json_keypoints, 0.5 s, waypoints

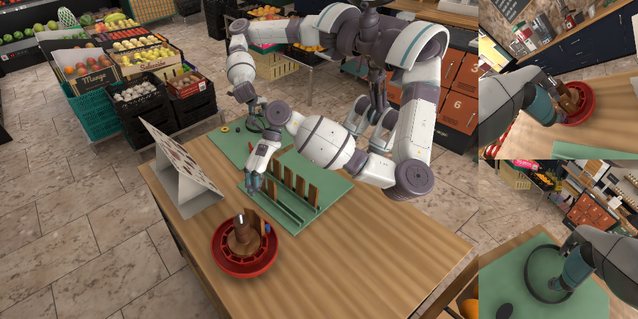R 408 -336 913, -1 0 -100, -97 -26 1, 43, tips 21 14 154, 21 101 155, 8 54 93. L 785 155 1069, 14 7 -99, -86 -48 -16, 12, tips 22 -35 153, 23 -82 155, 9 -52 87. Base. Camera 1136 698 1806, -36 -64 -68, -82 56 -10
{"right": {"points": [409.0, -335.3, 1033.2, 437.9, -327.7, 912.8, 377.2, -343.9, 913.6], "thumb": [20.9, 14.5, 153.5], "index": [21.4, 101.0, 154.9], "middle": [8.4, 54.4, 92.9]}, "left": {"points": [767.8, 146.5, 1187.4, 771.1, 147.4, 1066.4, 798.9, 162.8, 1071.5], "thumb": [21.5, -34.9, 153.2], "index": [22.9, -82.4, 155.1], "middle": [9.0, -52.3, 87.0]}, "base": [0.0, 0.0, 0.000]}

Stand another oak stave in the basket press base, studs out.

{"right": {"points": [408.8, -335.4, 1033.3, 437.7, -327.8, 912.9, 376.9, -344.1, 913.7], "thumb": [21.4, 14.5, 153.5], "index": [21.5, 101.5, 154.9], "middle": [8.4, 54.4, 93.0]}, "left": {"points": [681.1, 103.9, 1161.1, 671.0, 109.3, 1040.6, 702.1, 114.8, 1042.4], "thumb": [21.8, -35.1, 153.3], "index": [22.8, -80.6, 155.1], "middle": [8.9, -54.3, 92.0]}, "base": [0.0, 0.1, 0.000]}
